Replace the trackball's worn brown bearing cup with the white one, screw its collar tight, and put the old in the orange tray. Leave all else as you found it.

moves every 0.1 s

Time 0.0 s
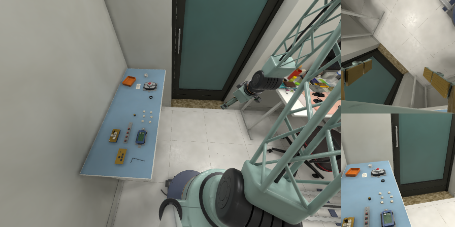C556 R612660389508590543418530452176e595468333

R500500500500500500460
R489498506499499500460
R473496514497497500460
R458495522496495500460
R450494526495494500460
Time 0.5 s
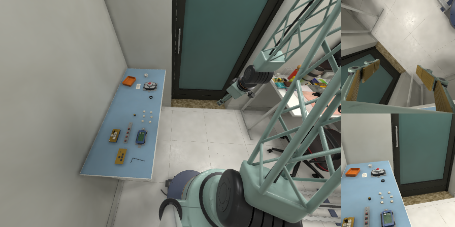C556 R600659395507592539420528447128e587467335

R448495527495495500460
R447496528495495500460
R447497528496495501464
R447497527496495501500
R447498527497496501500
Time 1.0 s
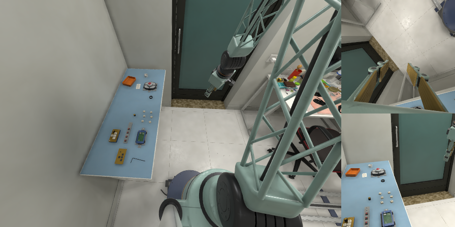C556 R573656410504595531425523438070e565466340

R447500527497496500500
R446502526497496500500
R444503525497497500500
R444503526497497501500
R446502527497498501500
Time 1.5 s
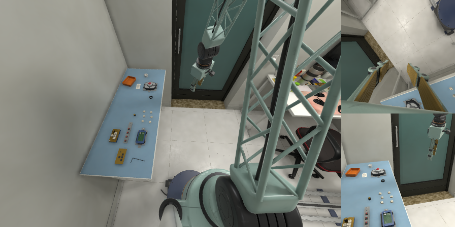C556 R549656423504597525428520433070e548470346

R446503527497498501500
R446502527497499501500
R447503527497499501500
R448504528497499502500
R447505528498500502500
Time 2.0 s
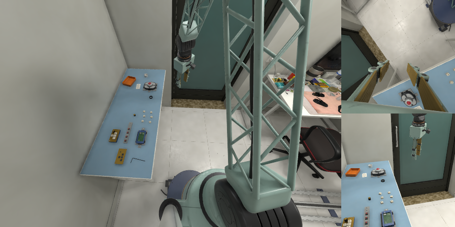C556 R519657438504599517429514431070e531479354

R448505528498500502500
R448506527498500501500
R448507528498501501500
R449509527498501502500
R448510527498501502500
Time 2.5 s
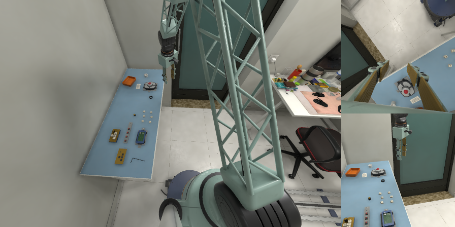C556 R493661452504599510428510431070e515492363

R449512528498502502500
R449513528498502502500
R449515527499502502500
R450516527499502502500
R450519527499502502500
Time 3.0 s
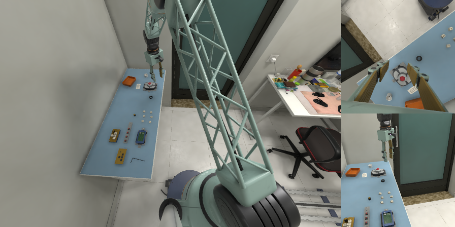C556 R469667465503600505426506434070e500512373

R452522527499502503500
R453526525499502503500
R456529525499503503500
R463530521500503502500
R472526516500502502500
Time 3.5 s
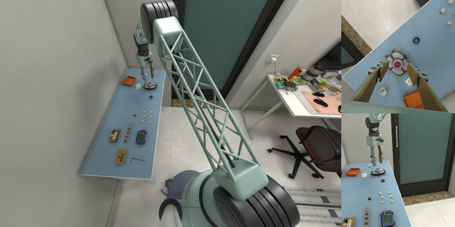C556 R445681478502600499422501437070e487540382

R484516509
R495507505
hold
hold
hold
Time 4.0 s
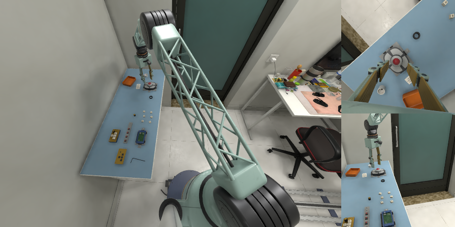C556 R442684479501600500422500437070e485546384

hold
hold
R501500501
hold
R500500501
hold
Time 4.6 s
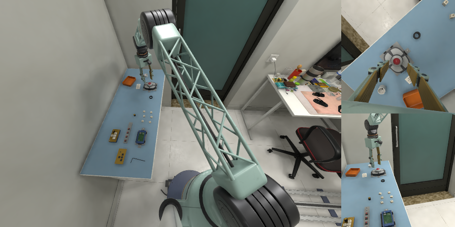C556 R442684480500600500422500437070e485546384

hold
R505512500500501500500
R509523500
R508530500
R503525500
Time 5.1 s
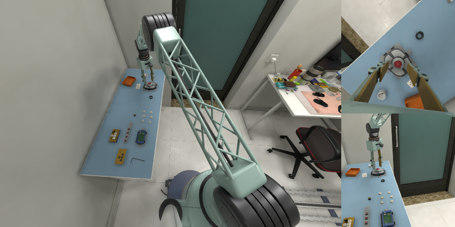C556 R444691480500600500421500438070e486550385

R500518500
R500512500
R500505499
hold
hold
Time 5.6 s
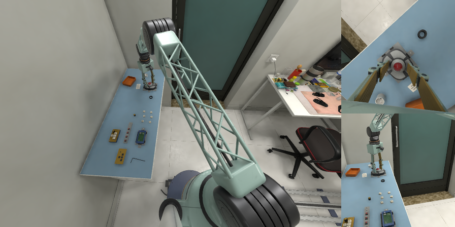C556 R444697480500600500421500438070e486553386

R500500501500500500471
R500500501
hold
hold
hold
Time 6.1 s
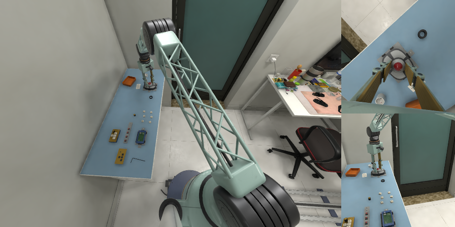C556 R444697480500600500421500438051e486554386

hold
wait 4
R500501499
hold
hold
hold
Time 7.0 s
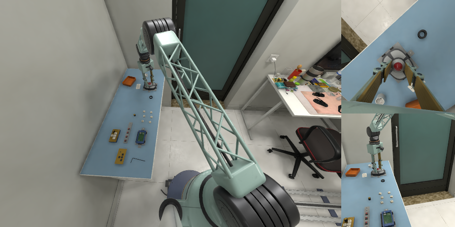C556 R444697480500600500421500438051e486553386

R500501500500483500500
R500501500500466500500
R500501500500458500500
R500501499500457500500
R500501500500457500500
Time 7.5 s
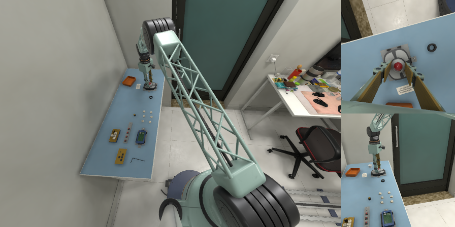C556 R444697480500600500463500407051e486553386

R500501500500456500500
R500501500500457500500
R500501500500457500500
R500501500500457500500
R500501500500457500500
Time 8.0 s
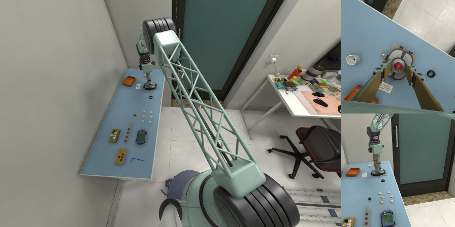C556 R444696480500600500539500408051e486553386

R500501500500457500500
R500501500500457500500
R500501500500458500500
R500501500500457500500
R500501500500457500500
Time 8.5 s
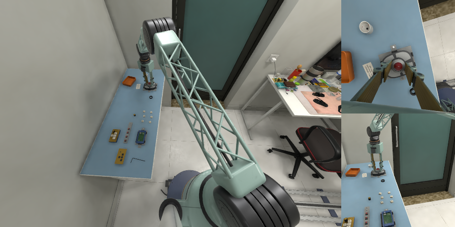C556 R444696480500600500592500460051e486553386

R500501500500457500500
R500501500500457500500
R500501500500457500500
R500501500500457500500
R500501500500458500500
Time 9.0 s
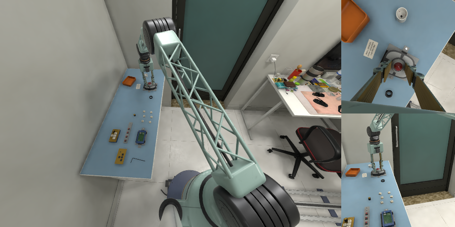C556 R444696480500600500594500535051e486553386

R500501500500458500500
R500501500500457500500
R499501500500457500500
R499501500500457500500
R499501500500457500500
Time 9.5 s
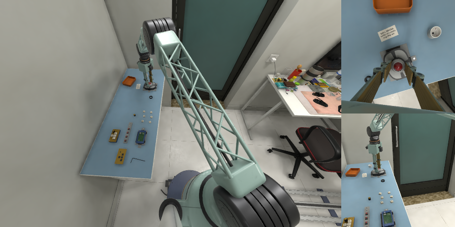C556 R444696480500600500550500587051e486553386

R500501500500458500500
R500501500500458500500
R500501500500457500500
R499501500500457500500
R499501500500457500500
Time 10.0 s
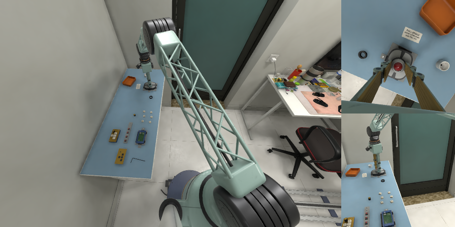C556 R444696480500600500468500595051e486553386

R499501499500458500500
R500501499500458500500
R500501499500457500500
R500501500500457500500
R500501499500457500500
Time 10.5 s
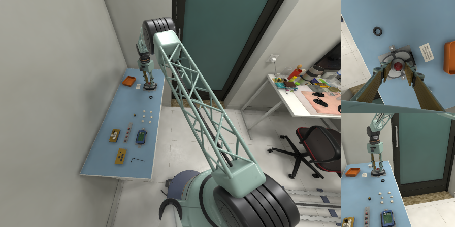C556 R444696480500600500411500546051e486553386

R500501499500457500500
R500501499500458500500
R500501499500463500511
R500501499500478500500
R500501499500492500500
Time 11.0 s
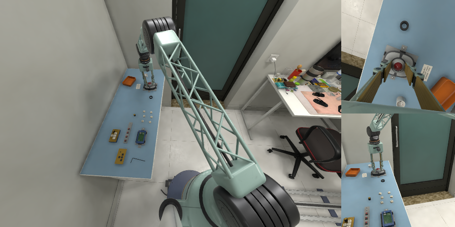C556 R444696480500600500401500483054e486553386

hold
hold
hold
hold
R500500501500517500500
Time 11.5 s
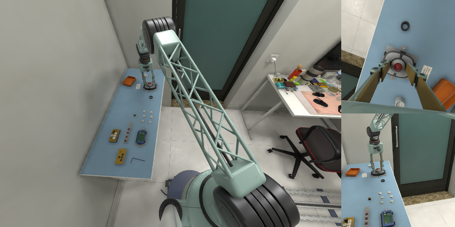C556 R444696480500600500402500482062e486552386

R500500501500534500500
R500500500500543500500
R500500500500543500500
R500500500500543500500
R500500500500543500500
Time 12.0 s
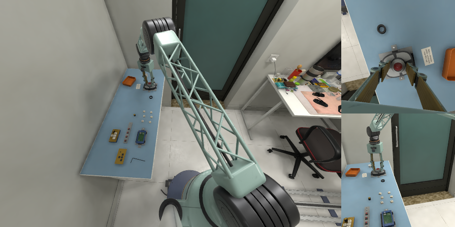C556 R444696480500600500413500549062e486553386

R500500500500543500500
R500500500500542500500
R500500500500542500500
R500500499500542500500
R500500500500543500500
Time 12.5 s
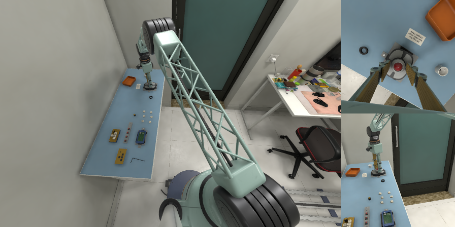C556 R444696480500600500464500593062e486553386

R500500500500543500500
R500500500500542500500
R500500500500542500500
R500500500500543500500
R500500500500543500500
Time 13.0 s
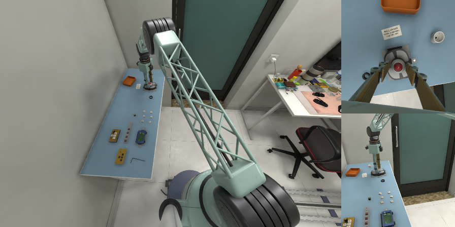C556 R444696480500600500546500589062e486553386

R500500500500542500500
R500500500500542500500
R500500500500543500500
R500500500500543500500
R500500500500542500500
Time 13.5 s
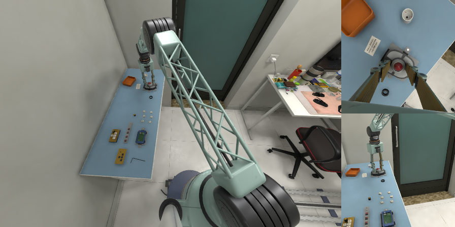C556 R444696480500600500595500532062e486553386

R500501500500542500500
R500500500500543500500
R500500500500543500500
R500500500500543500500
R500500500500542500500
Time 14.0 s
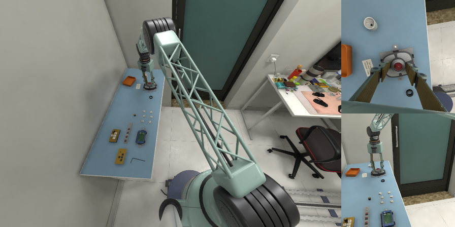C556 R444696480500600500593500464062e486553386

R500500500500542500500
R500500500500542500500
R500500500500543500500
R500500500500543500500
R500500500500543500500
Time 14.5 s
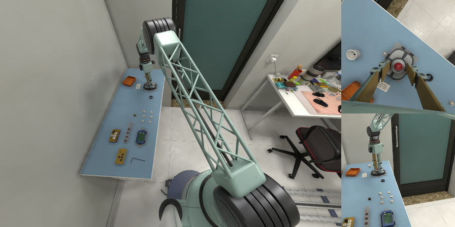C556 R444696480500600500542500409062e486553386

R500500500500542500500
R500500500500542500500
R500500500500542500500
R500500500500543500500
R500500500500543500500
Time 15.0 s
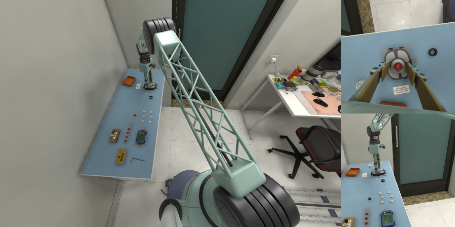C556 R444696480500600500461500408062e486553386

R500500500500542500500
R500500500500537500500
R500500500500522500500
hold
hold
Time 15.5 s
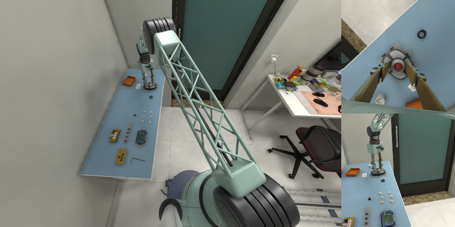C556 R444696480500600500421500439062e486553386

R499500500500500500479
hold
R500500500
hold
hold
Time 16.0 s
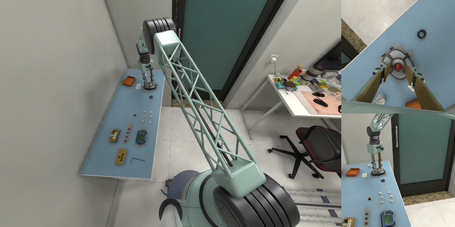C556 R444696480500600500421500439051e486553386

hold
R500500500500495500500
R500500500500479500500
R500500500500465500500
R500500500500458500500
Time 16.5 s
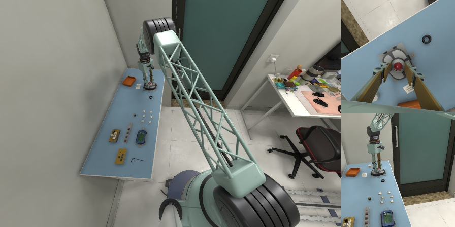C556 R444696480500600500440500420051e486553386

R500500500500457500500
R500500500500457500500
R500500500500457500500
R500500500500457500500
R500500500500458500500
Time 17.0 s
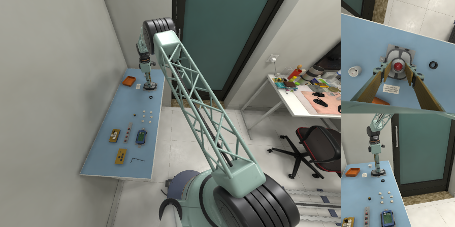C556 R444696480500600500513500401051e486553386

R500500500500457500500
R500500500500457500500
R500500500500457500500
R500500500500458500500
R500500500500458500500
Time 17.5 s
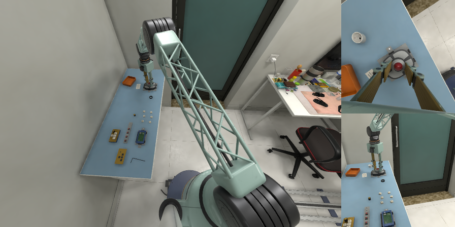C556 R444696480500600500578500437051e486553386

R500500500500457500500
R500500500500457500500
R500500500500457500500
R500500500500457500500
R500500500500458500500
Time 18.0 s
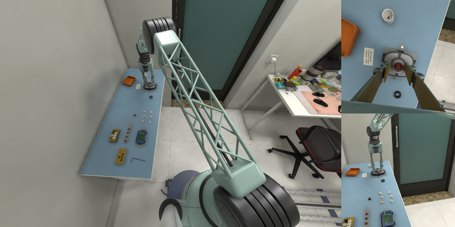C556 R444696480500600500600500510051e486553386

R500500500500458500500
R500500500500457500500
R500500500500457500500
R500500500500457500500
R500500500500457500500
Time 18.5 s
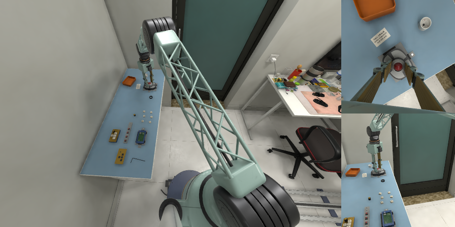C556 R444696480500600500565500576051e486552386

R500500500500457500500
R500500500500457500500
R500500500500458500500
R500499500500463500500
R500497500500478500500
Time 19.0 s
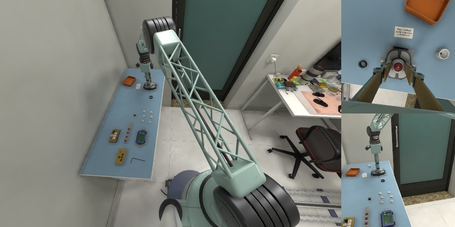C556 R444696480500600500496500600051e486552386

R500495500500492500500
R500496500
hold
hold
R500491500
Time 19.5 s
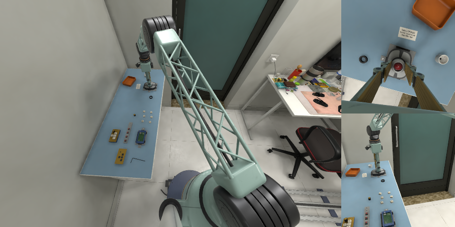C556 R444694480500600500489500599051e486551386

R499481499500501500500
R494475491500504500500
R488480481499509500500
R482489472499513499500
R478497466499516499500
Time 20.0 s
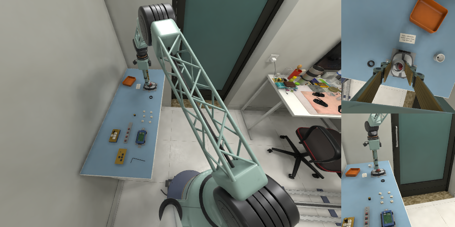C556 R441686475499600501498499600051e484541381

R475503463499518499500
R476505462499518500500
R476505464499517500500
R479509467499517500500
R483516475499518500500
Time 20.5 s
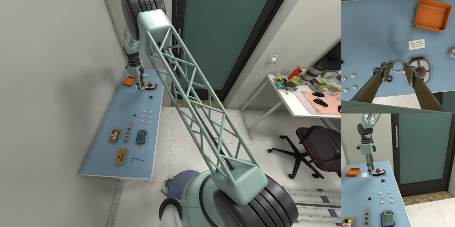C556 R428688455500600501532499595051e475532372

R488523482499518501500
R493528490499516501500
R498530496499514501500
R500524499500509501500
R500516500500505501515
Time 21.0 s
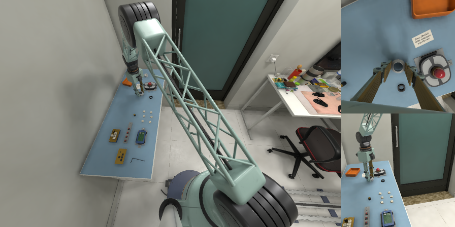C556 R425701450500600500556500583051e471540373

hold
R500502500
hold
hold
hold
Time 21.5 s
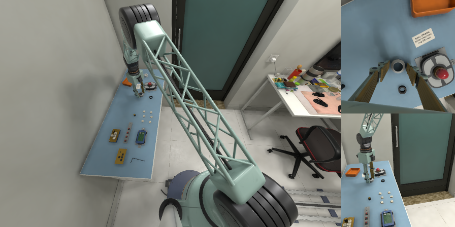C556 R424703450500600500557500582066e471541374

hold
R500490500
R501478501
R503467504503503502500
R505466509506506504484
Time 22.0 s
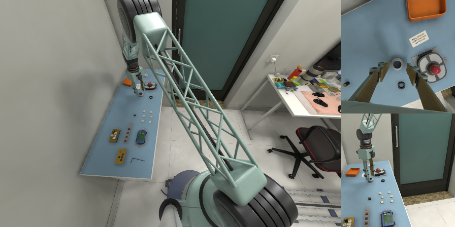C556 R425694451498600503559499580066e472534372

R509470514509508506500
R512477517511509507500
R514487520511510508500
R514493521512511508500
R514498522512511509500
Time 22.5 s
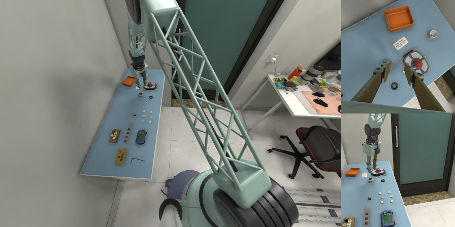C556 R432685460487596523573493568050e481519369

R514500521512511509500
R515499521512511509500
R515499521511510509500
R514500521511510510500
R515501522512510510500
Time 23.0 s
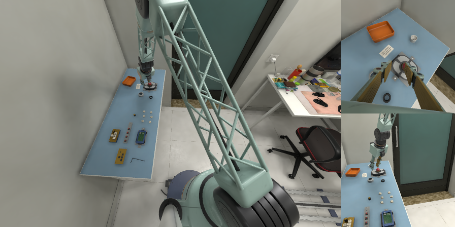C556 R439685471478587544585495552050e487516370

R515502521512509510500
R515504520511508510500
R511507515508507508500
R507506510506505505500
R504503505
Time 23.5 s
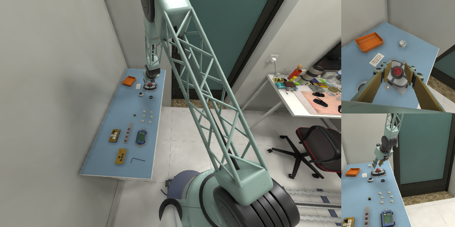C556 R445687479474576559591500541050e491520374

R502502502502501501500
hold
hold
R500508500
R500515499
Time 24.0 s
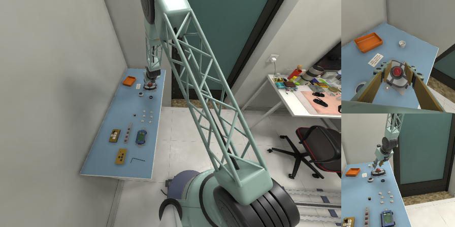C556 R445689479473575560591500540050e491522375

R500517500
R500510500
R500504500
hold
hold
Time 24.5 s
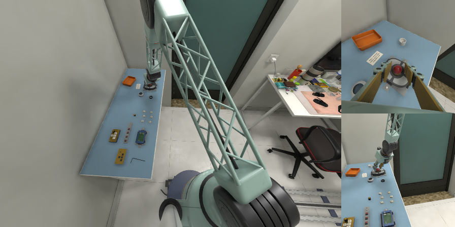C556 R445693479473575560591500540050e490526377

R500500500500500500479
hold
hold
hold
hold
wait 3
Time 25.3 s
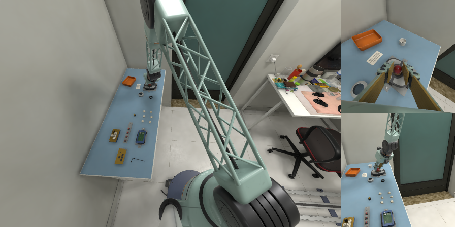C556 R445693479473575560591500540033e490526377

R500492500
R500484498
R502478486499499500500
R504479473499499499500
R505486461499499499500
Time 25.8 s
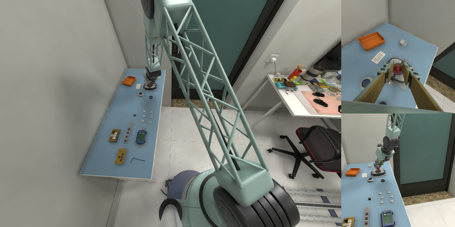C556 R446685472473575560591500541033e491518373

R506493454498498499500
R507500450
R506501449498498499500
R505510452498498499500
R505518459498498499500
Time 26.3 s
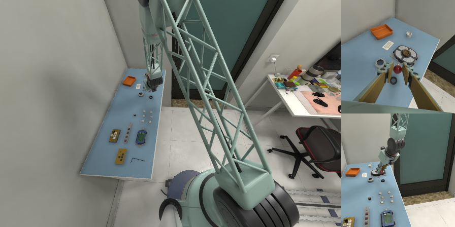C556 R449686447472576558590499544033e489509366

R503522473
R501520486498499500500
R500513495
hold
hold
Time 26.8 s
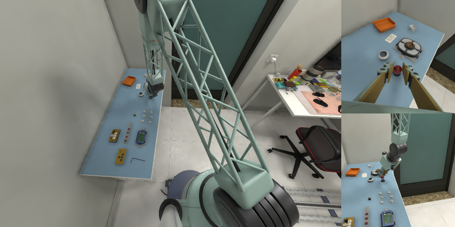C556 R449693442471577556589500545033e487513368

hold
R501507500
R501514500
R501515500501500500500
R501510500501500500515
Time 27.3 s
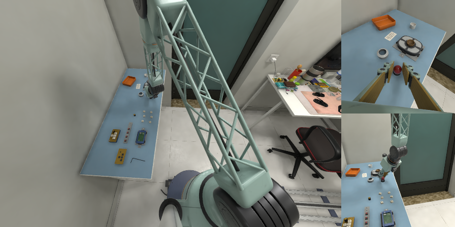C556 R450697442472577557589500545033e486516369

R501505499
hold
hold
hold
hold
R500491500
